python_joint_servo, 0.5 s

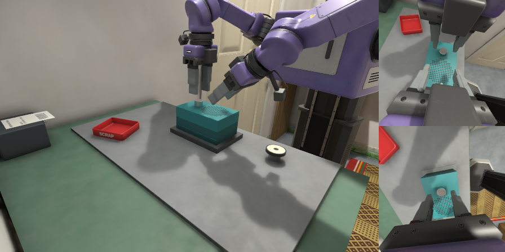R joints 120 28 64 96 -37 -92 -19, 507 -89 154, 0 1 -100, -96 -27 0, 44. L joints 132 31 44 115 -29 -19 -32, 485 -12 148, 20 -68 -71, -96 -27 -1, 60. Torso joints 723. Base. Camera 866 448 325, -47 -78 -42, -86 51 2
right.servo_j([2.097, 0.493, 1.120, 1.683, -0.649, -1.610, -0.323])
right.gripper.move(0.044)
left.servo_j([2.303, 0.542, 0.771, 2.014, -0.510, -0.340, -0.557])
left.gripper.move(0.060)
torso.move(0.723)
base.move(0.000, 0.000, 0.000)

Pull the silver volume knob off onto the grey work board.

right.servo_j([2.026, 0.483, 1.101, 1.689, -0.741, -1.543, -0.327])
left.servo_j([2.183, 0.424, 0.795, 1.917, -0.524, -0.273, -0.579])
torso.move(0.722)
